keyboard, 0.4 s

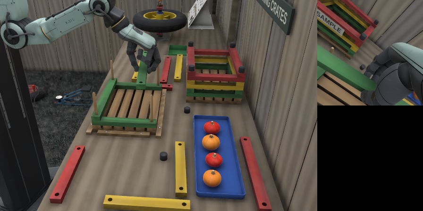R -55 453 1019, 0 100 0, 100 0 -4, 24, tips 19 34 148, 31 77 150, 8 78 150, -14 52 67. Base. Camera 1483, 0 52 86, 100 0 0

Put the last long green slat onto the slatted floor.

> x15 thumb 1 -2 1 B 63 -1 -2.5
